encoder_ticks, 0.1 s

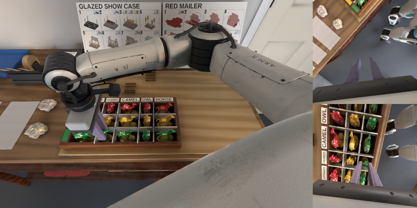R joints 81 7 -90 89 -98 89 -164, 415 37 70, 0 0 -100, -91 41 0, 23. L joints 81 83 -57 122 103 -112 159, 329 381 241, 0 0 -100, -88 -48 0, 32. Torso joints 338. Base. Head -25 53. Camera 137 -32 519, 55 -26 -80, -42 -91 0
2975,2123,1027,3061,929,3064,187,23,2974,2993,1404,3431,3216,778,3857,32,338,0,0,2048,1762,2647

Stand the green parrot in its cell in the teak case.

2968,2123,1022,3058,923,3057,186,38,2974,2993,1404,3431,3215,778,3857,32,338,0,0,2048,1764,2647
